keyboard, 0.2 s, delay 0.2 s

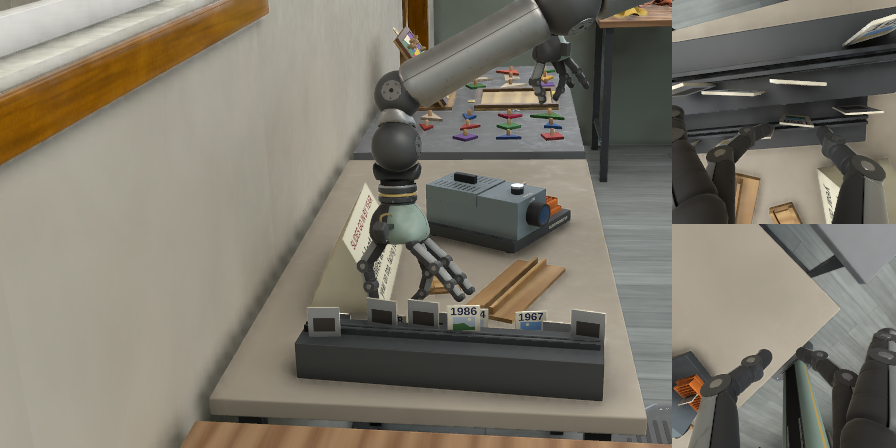R 486 510 2255, 0 100 0, 83 0 56, 27, tips 0 -23 145, 23 99 132, 0 21 147, -23 103 129. L 67 611 1356, -1 98 -19, -90 7 42, 52, tips 0 47 146, 23 -103 128, 0 -23 147, -23 -103 128. Base. Camera 702, -2 34 94, 100 6 0

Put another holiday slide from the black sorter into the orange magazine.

L> f4 w1 z3
